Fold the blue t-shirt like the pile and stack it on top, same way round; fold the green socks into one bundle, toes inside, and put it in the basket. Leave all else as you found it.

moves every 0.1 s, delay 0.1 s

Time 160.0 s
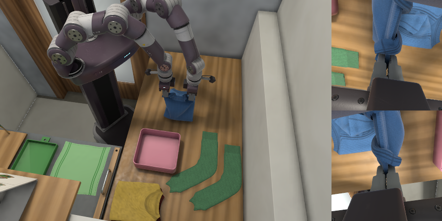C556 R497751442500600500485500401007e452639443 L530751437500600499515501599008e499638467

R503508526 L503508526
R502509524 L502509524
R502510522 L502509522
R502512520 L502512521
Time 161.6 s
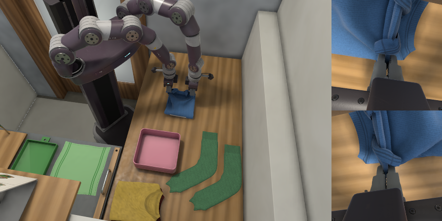C556 R501779470500600500485500401007e461664462 L534779465500600500515500599008e514654477

R499509502 L499509502
R499506501 L499505501
R499503500 L499503500
R499501500
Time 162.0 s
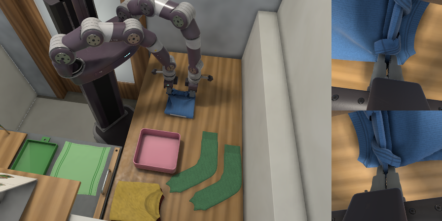C556 R501783471500600500485500401007e461668463 L534783466500600500515500599008e516658477

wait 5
R498499500
hold
hold
hold
hold
R499501501 L499501501
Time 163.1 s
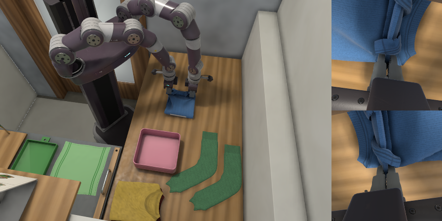C556 R501783471500600500485500401007e461668463 L534783466500600500515500599008e516659477

R500502502 L499503503
R500503503 L500503504
R499502504500500500507 L500502504500500500506
R499501505 L500501505
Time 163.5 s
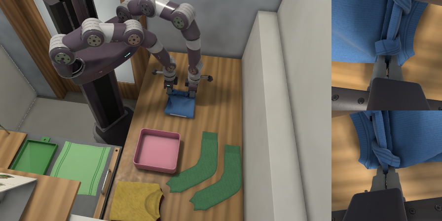C556 R501784472500600500485500401007e462670463 L535784467500600500515501599008e516660478

R500500506500500500515 L499500506501499499513
R500500507 L499499507501498499500
R500499507 L500499507500498500500
R500499508 L501499508500498500500
